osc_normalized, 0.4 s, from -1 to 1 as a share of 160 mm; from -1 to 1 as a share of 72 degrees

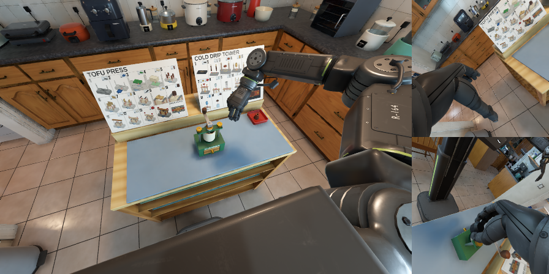R 466 -258 1050, -1 0 -100, -50 86 1, 20, tips 12 22 104, 20 55 105, 5 55 105, -8 36 47, -18 35 43. L 326 488 1186, 0 0 -100, -100 0 0, 81, tips 13 10 103, 18 -89 104, 3 -89 105, -11 -90 102, -24 -88 86. Base. Head -17 54. Camera 122 -21 1464, 56 -17 -81, -29 -96 0

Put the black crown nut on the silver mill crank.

[0.218, 0.447, -0.126, 0.002, 0.000, 0.224, 0.86, 0.000, 0.000, 0.000, 0.000, 0.000, 0.000, 0.000, 0.000, 0.000, 0.000, 0.000, 0.000, 0.000, 0.000, 0.000, -0.001, 0.008, -0.003, 0.000, 0.000, 0.000, -1.00, 0.000, 0.000, 0.000, 0.000, 0.000, 0.000, 0.000, 0.000, 0.000, 0.000, 0.000, 0.000, 0.000, 0.000, 0.000, 0.000, 0.000, 0.000, 0.000, 0.000]
